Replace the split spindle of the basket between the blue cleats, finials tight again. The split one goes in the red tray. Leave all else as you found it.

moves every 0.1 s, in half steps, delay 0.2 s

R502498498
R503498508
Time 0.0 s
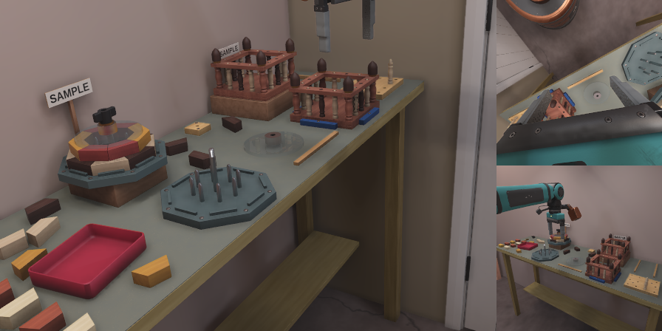C524 R543558508500600500422500437110

R503500525500502500500
R505504553500508500500
R506508579500516500500
R507512602500526500500
R508512616500534500500
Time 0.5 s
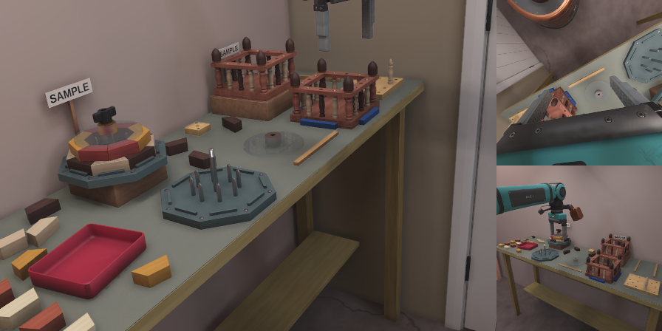C524 R543558512500600500421500438110

R509514620502538500500
R509512622502538500500
R509514622502538500500
R509512622502538500500
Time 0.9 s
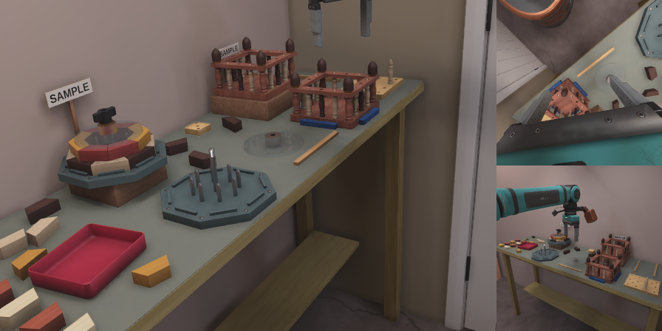C524 R543560528500600499413500451110

R509514624502540500500
R509512622500540500500
R507512620500536500500
R508512614500532500500
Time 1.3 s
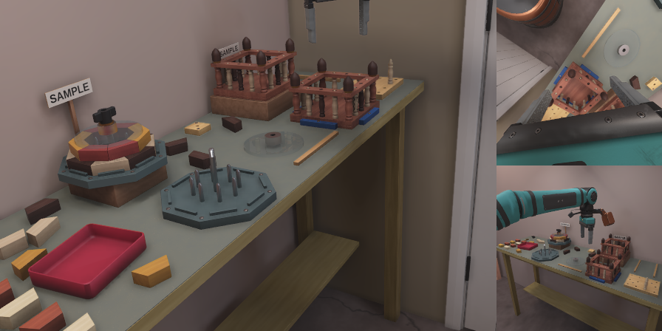C524 R545563553500600500403500475110

R506510597502524500500
R507508573
R504504545502506498500
hold
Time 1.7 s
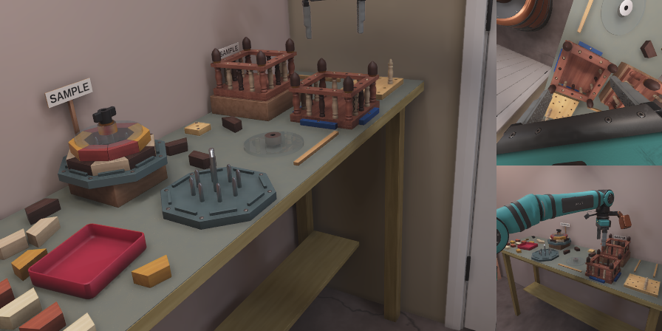C524 R545565571500600499400500494110

R501498506
hold
hold
hold
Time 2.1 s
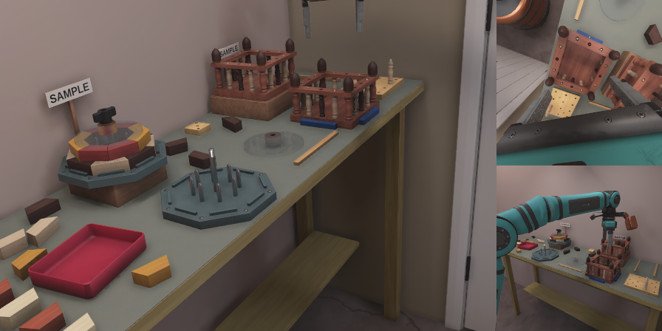C524 R546566579500600500400500498110

hold
hold
R500496496
R502494496
hold
R502496496
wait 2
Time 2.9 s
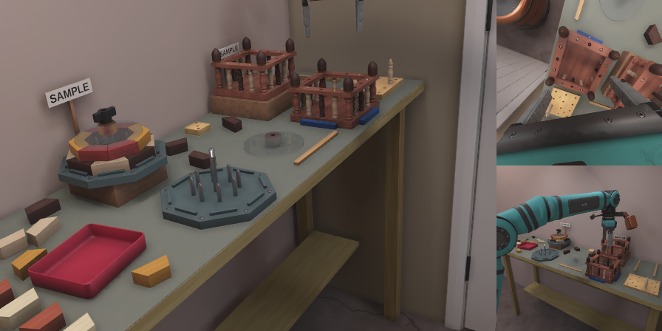C524 R546566579500600500400500498110

R500498500500504502460
R498504514502520500460
R495510528506542501460
R491518541510574497462
R490518545513602496500
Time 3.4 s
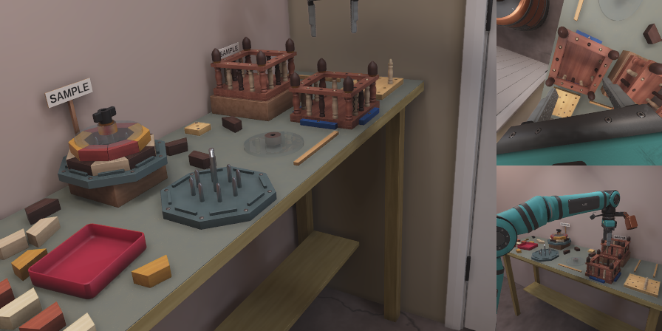C524 R546566579500600500400500502074

R492520545513618494500
R493518543513624492500
R495518542512624487500
R495518542508624485500
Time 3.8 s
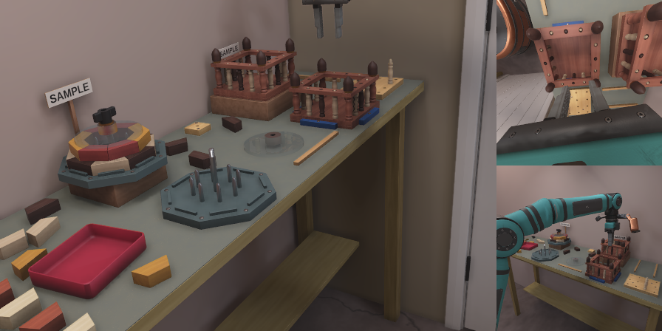C524 R544570587504600506415500553036

R495520542506624485500
R493520539504620484500
R494518535500602486500
R492516533497578490500
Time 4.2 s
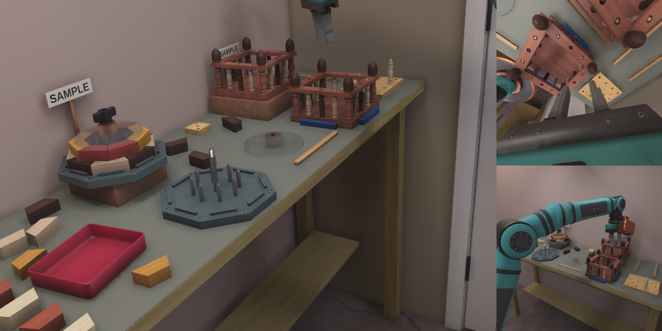C524 R543573595516599504474500597036

R495510522499546494500
R499504510
hold
hold
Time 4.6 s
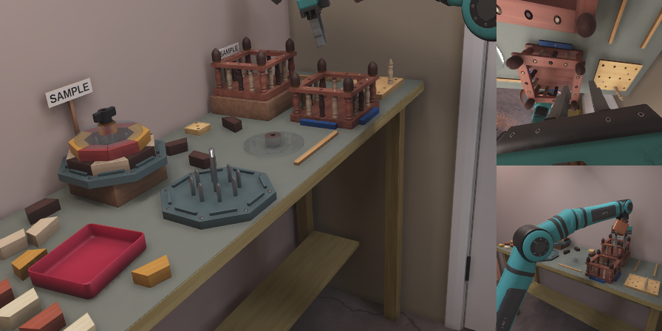C524 R541577601523597494526500597036

hold
hold
hold
R500514500
R500532504
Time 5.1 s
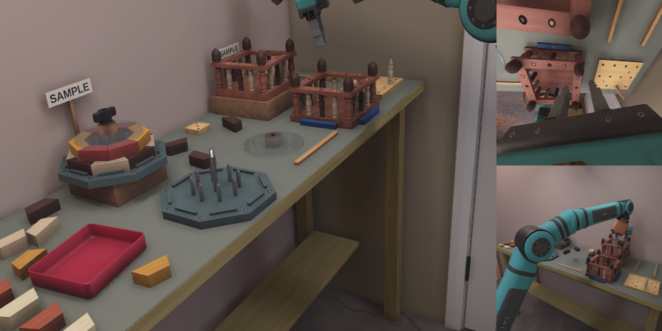C524 R542577601523597494528500596036

R500556504
R500568504
R500562500
R500546498
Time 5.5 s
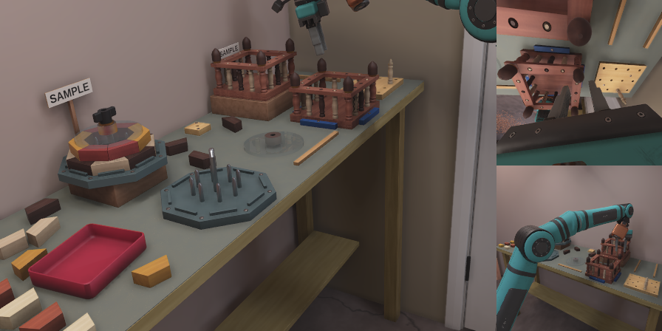C524 R541583602523597494528500596036

R502524498500500500500
hold
hold
R500498498
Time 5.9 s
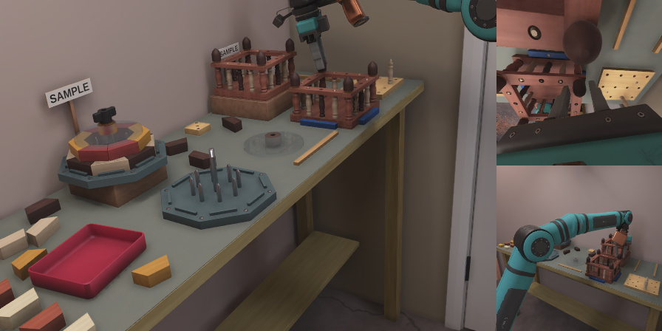C524 R541591602523597493528500596036

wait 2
R500498498500454500464
R500498498500406500500
R500496498500370500500
R500494498500360500500
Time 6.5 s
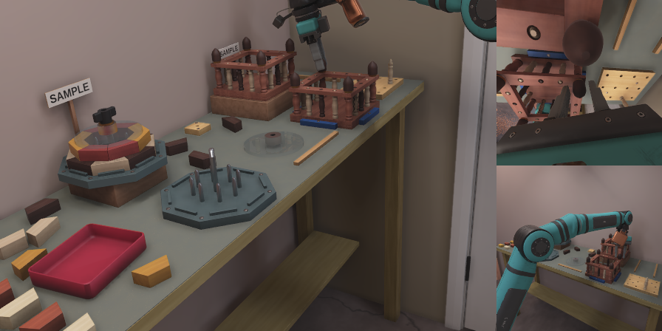C524 R541592602523597494523500597030

R502494500500360500500
R500494498502362500500
R500494498502366500500
R500494498502368500500
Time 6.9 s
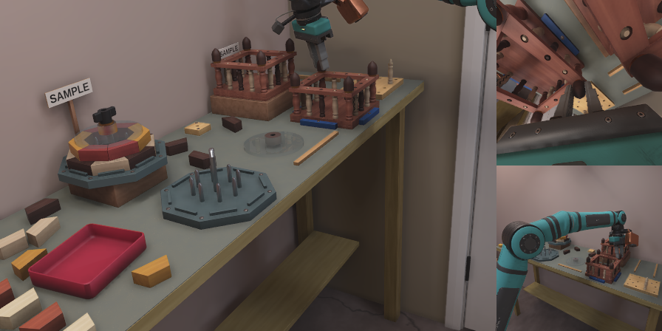C524 R541592602520597512446501584022

R500496498502372500500
R502496498500376502500
R502496498500378502500
R500494498500380502500
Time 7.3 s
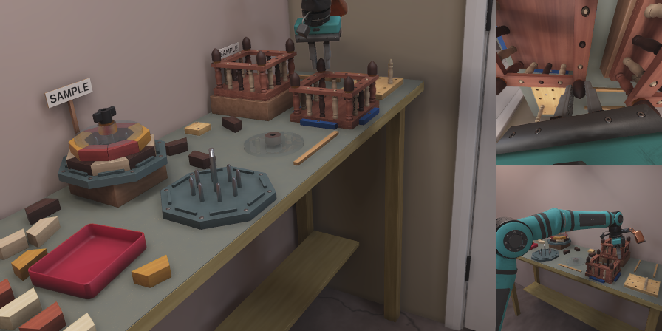C524 R541592602505597523402501519022

R500494498500382502500
R500494498500382502500
R500496498500382502500
R500496498500382502500
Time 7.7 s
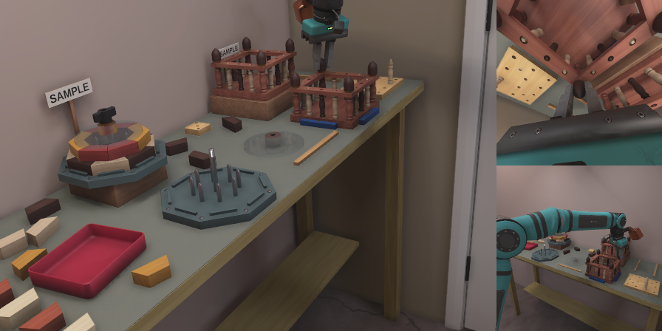C524 R541592602488597520414500449022

R500496498500380502500
R500496498500376502500
R502494496500372500500
R502496496500368500500
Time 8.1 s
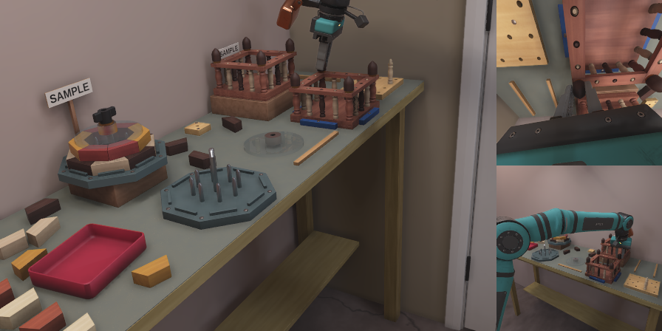C524 R540592602478597507469500405022

R502496496500366500500
R502496496500364500500
R502496498500362500500
R502496496498360500500
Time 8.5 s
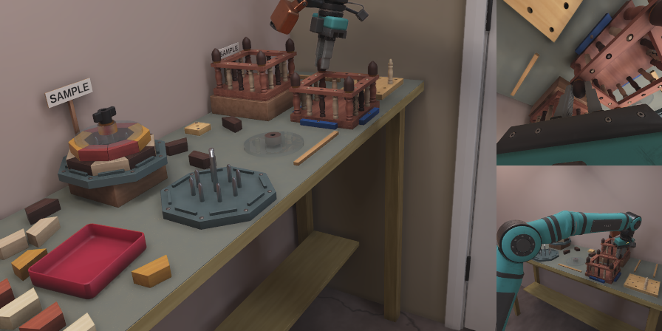C524 R541592602479597489545500411022

R500496498498370500500
R500496498498410500500
hold
hold
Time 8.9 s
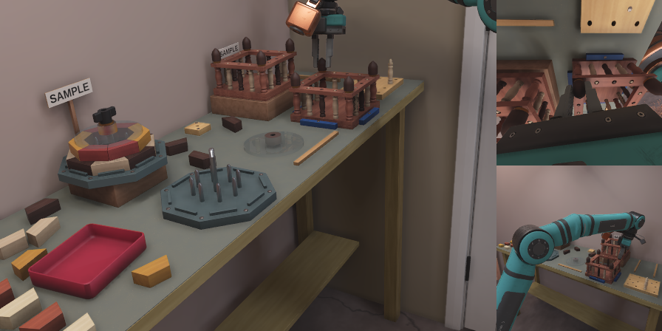C524 R541592602493597477596500473022

hold
R500496498500508500510
R500496498500548500508
R500496498500592500500
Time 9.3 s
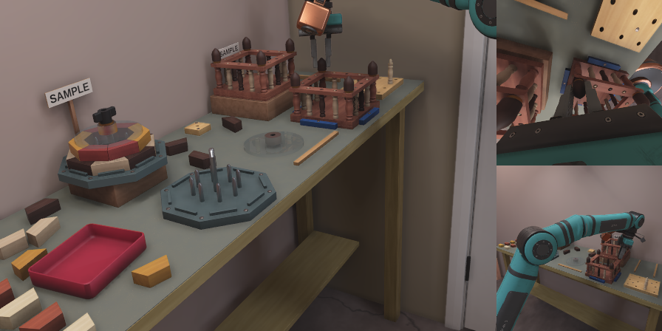C524 R541592602498597476600500492022

R500496498500626500500
R500496498502638500500
R498498498502640500500
R500498498502638500500
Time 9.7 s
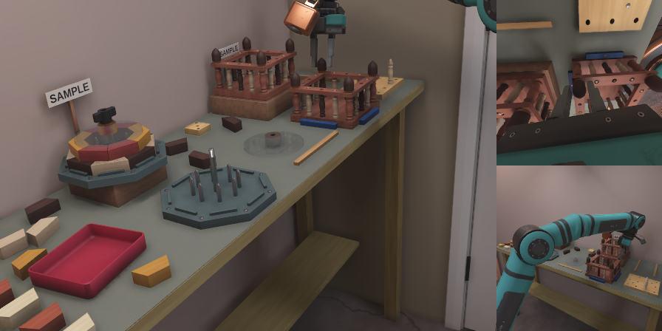C524 R541591602488597479587500451030

R500496500502634500500
R500496500502632502500
R500496500502628502500
R500498498502624500500
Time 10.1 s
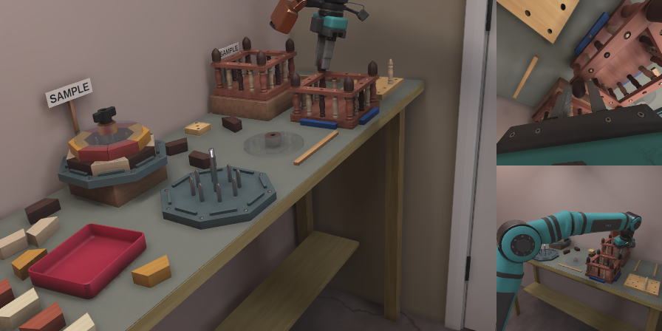C524 R541591602477597494523499403030

R500498498502622500500
R500498500502620500500
R500496498502618500500
R500498498502618500500
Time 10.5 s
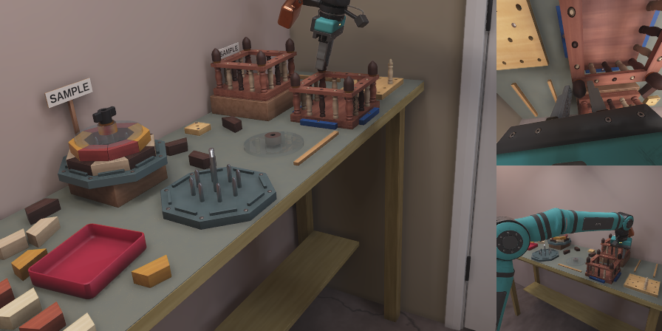C524 R541591602478597509457499410030

R500498498500618498500
R502498498500618498500
R502498500500620498500
R502498500502624498500
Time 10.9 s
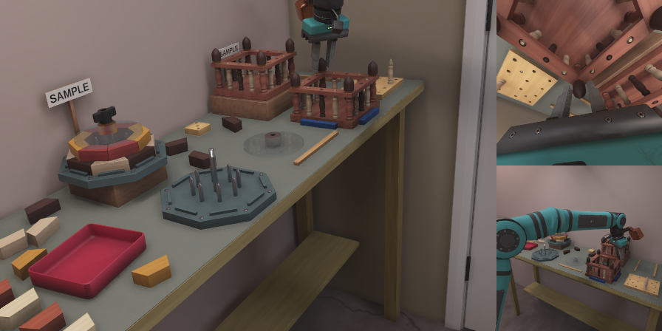C524 R541591602492597522405499469030

R502496498500628500500
R502496496500630500500
R502498496500634500500
R502498496500636498500
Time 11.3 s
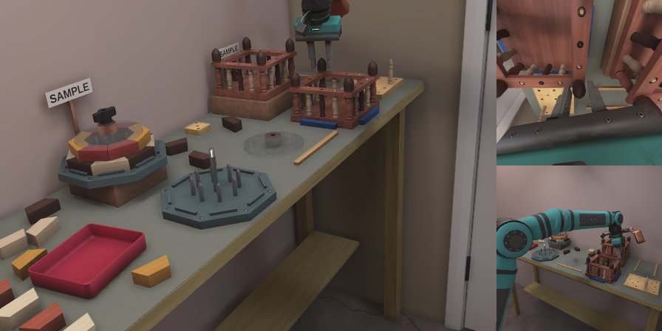C524 R541591602510597522409500542030

R502498498498626498500
R502498498498584498500
R502498498498540500500
hold
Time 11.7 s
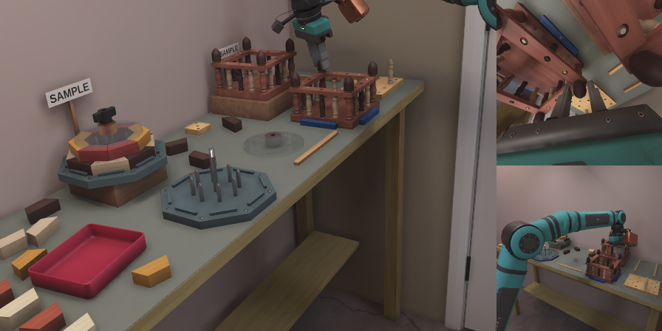C524 R541591602522597509467499594030

hold
hold
R500498500500452500470
R500496500500406500500
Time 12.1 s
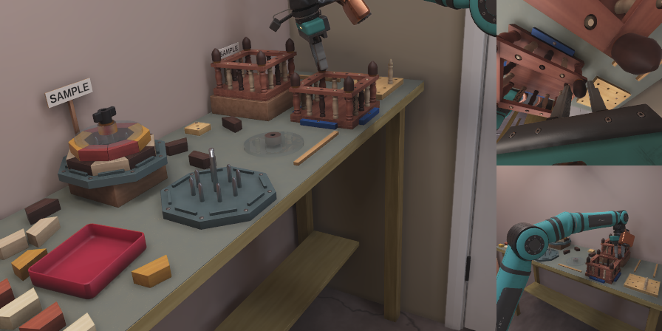C524 R541591602524597504484500599030

R500494498500370500500
R500494498500364500500
R500494498500364500500
R500494498502368500500
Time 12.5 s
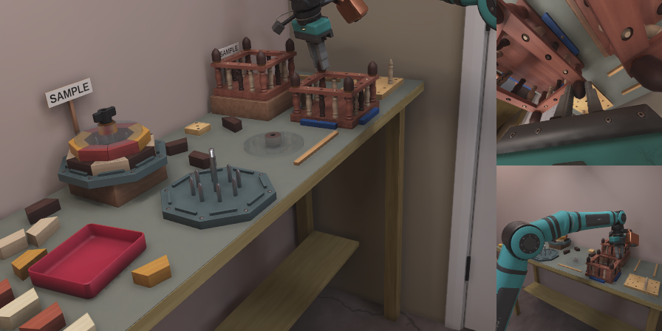C524 R541592602521597511453500588023

R500494498502372500500
R500494496502376500500
R500496498500378502500
R500494496500380502500
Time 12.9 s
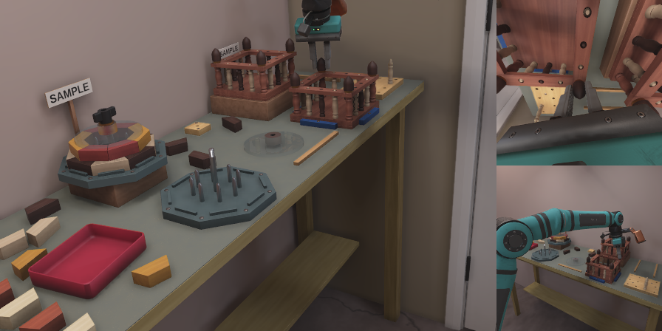C524 R541592602505597523402501518023

R500494498500380502500
R500494498500382502500
R500494498500382502500
R500494498500380502500
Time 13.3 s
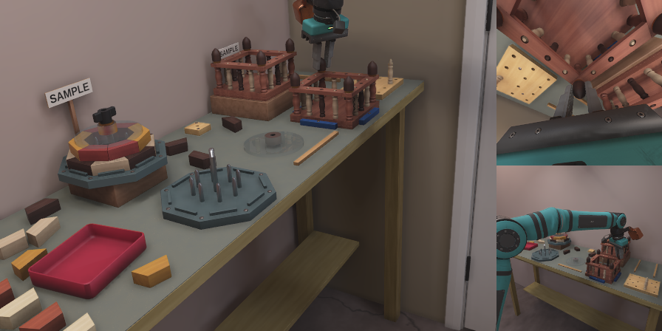C524 R541592602488597520415500448023

R500494498500378502500
R500496496500374502500
R500496496500370500500
R500494496500368500500
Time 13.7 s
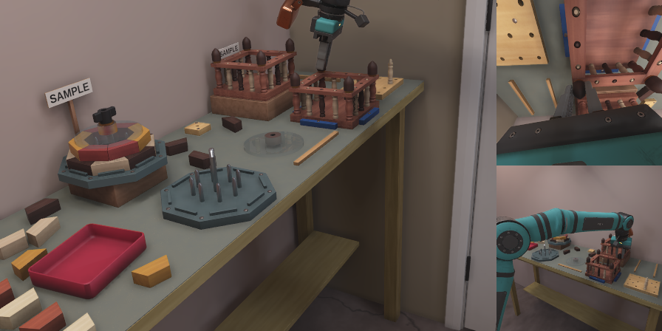C524 R540591602477597507470500405023

R500494498500366500500
R502494496500362502500
R502496498500360500500
R502496498498358500500
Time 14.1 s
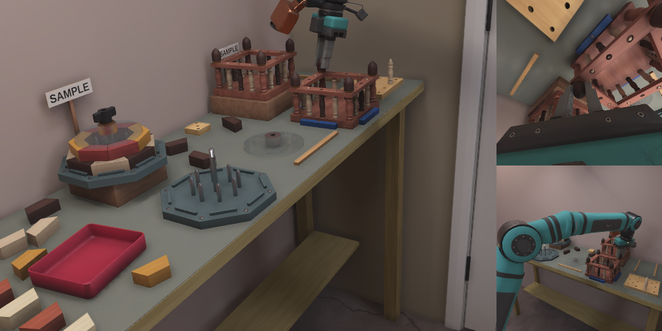C524 R540591602479597489547500412023

R500496498498374500500
R500496496498416500500
R500494496500460500500
hold
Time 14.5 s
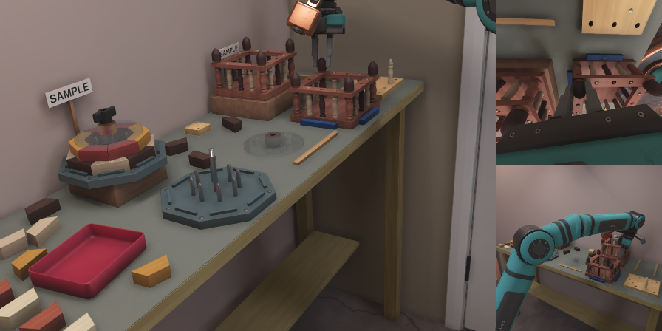C524 R541591602494597477597500475023

hold
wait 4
R500494498
hold
hold
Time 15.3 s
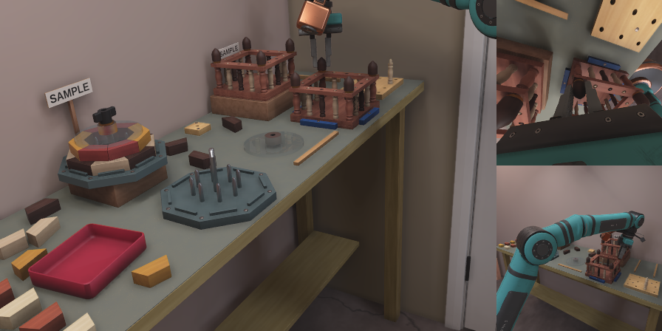C524 R541591602498597476600500492023

R500494498500548500510
R500494498500594500508
R500496498500632500500
R498498498500640500500
R498500500500640502500
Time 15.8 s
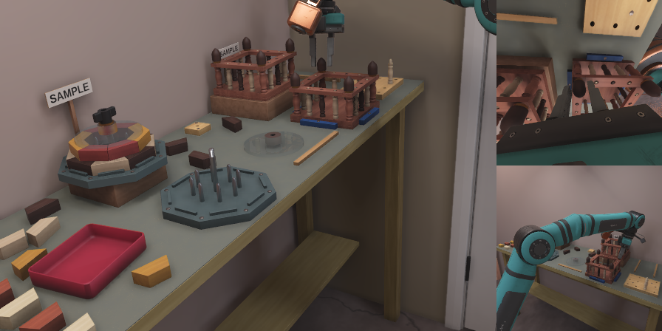C524 R541591602491597478592500461031

R498498500502638502500
R500496500502634502500
R500496498502632500500
R500498498502628500500
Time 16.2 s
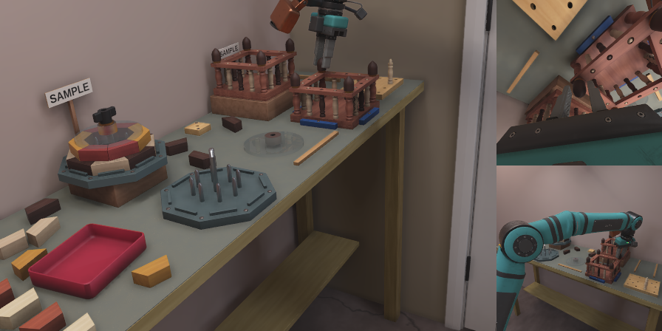C524 R540591602478597492532499405031

R500498498502624500500
R500498498502620500500
R500498500502618500500
R500498500502618500500
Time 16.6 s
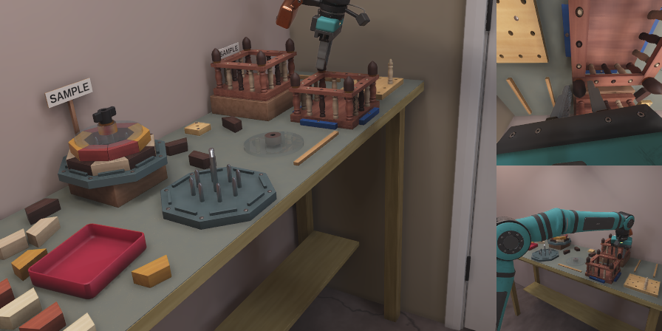C524 R540591602479597510457500410031

R500498500502618500500
R502498498502618500500
R502498498500618500500
R502498498500622500500
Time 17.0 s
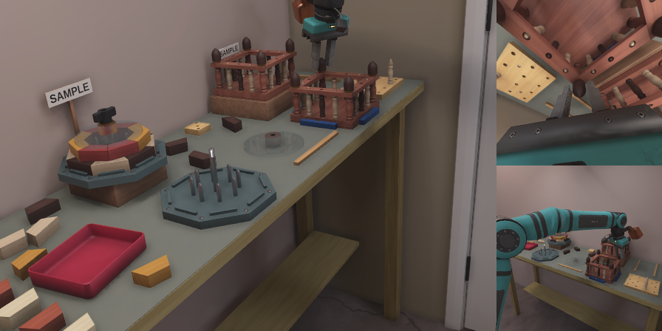C524 R541591602490597522408500460031

R502498498500624498500
R502496498500628498500
R502496496500630498500
R502498498500634500500
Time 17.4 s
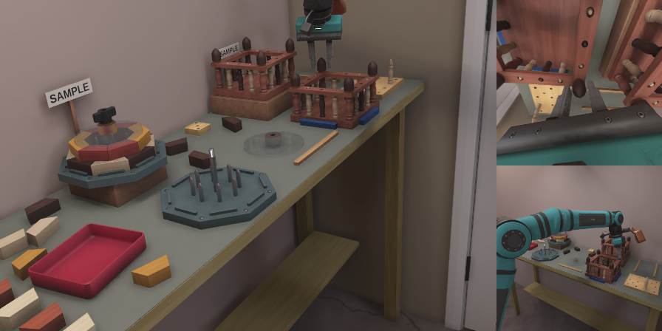C524 R541591602507597523405499532031

R502498496498638500500
R502498496498626500500
R502498498498584498500
hold
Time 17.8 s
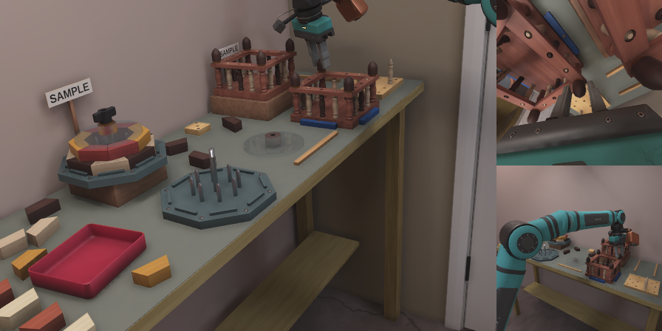C524 R541591602521597511459499591031

hold
hold
hold
hold
hold
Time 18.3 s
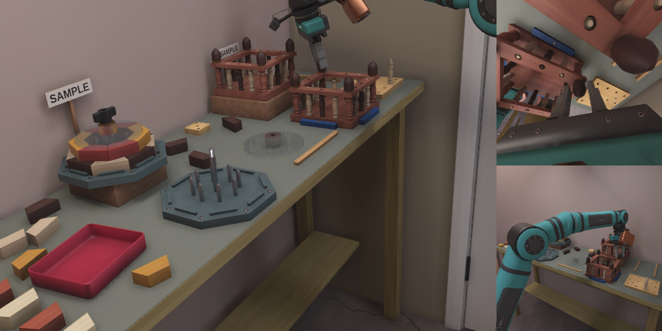C524 R541591602524597504484500599031

hold
R502500498
hold
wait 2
R500496498500454500469
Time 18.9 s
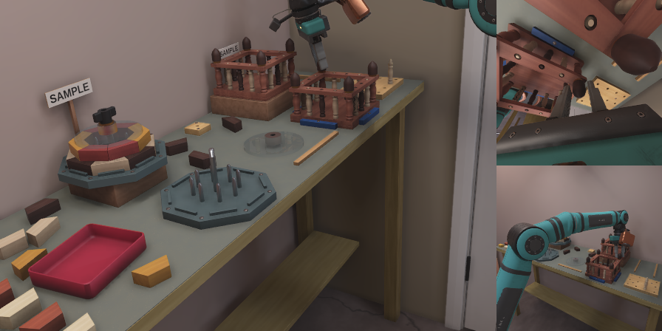C524 R541591602524597504483500599031

R500496500500406500500
R500496498500372500500
R500496498500364500500
R500496498500366500500
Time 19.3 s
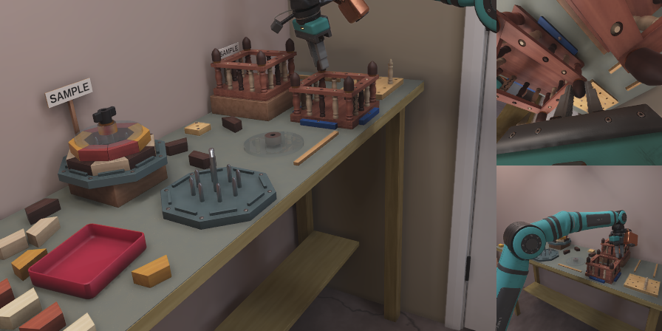C524 R541591602521597511453500588023

R500496498500368500500
R500496498500370502500
R500496498500374502500
R500496498500378502500
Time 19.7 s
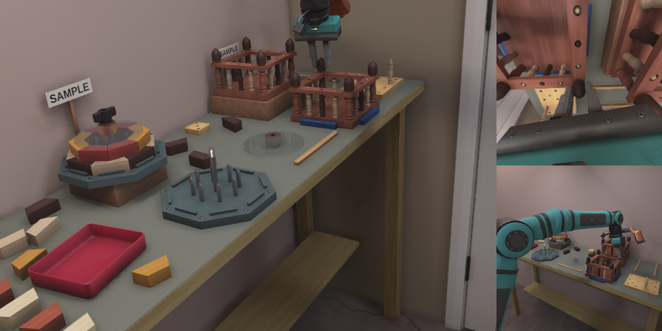C524 R541591603507597523404501527022

R500496498500382502500
R500496498502382500500
R500496496500382502500
R500496496500380502500
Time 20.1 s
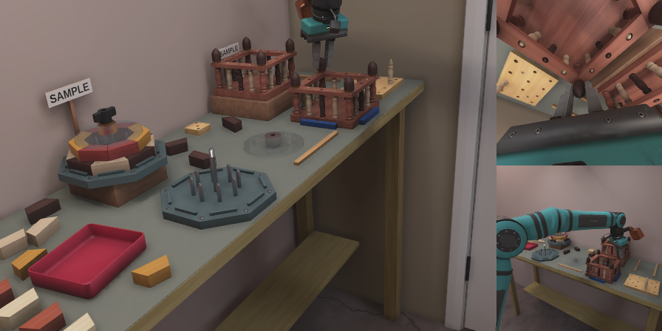C524 R540591602490597521410500456022

R502496496500380502500
R500496496500378500500
R500496496500374500500
R500496496500372500500
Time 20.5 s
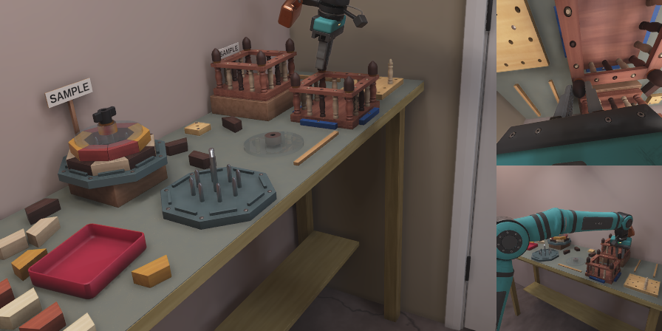C524 R540591602478597509462500408022

R500496496500368502500
R500496496500366502500
R502496498500362500500
R502496498500362500500
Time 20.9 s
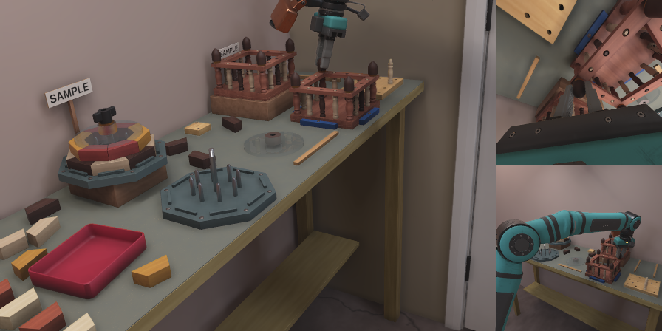C524 R540591602478597491538500407022

R502496498500360500500
R500496498500374500500
R500496498500416498500
R500496498500460498500
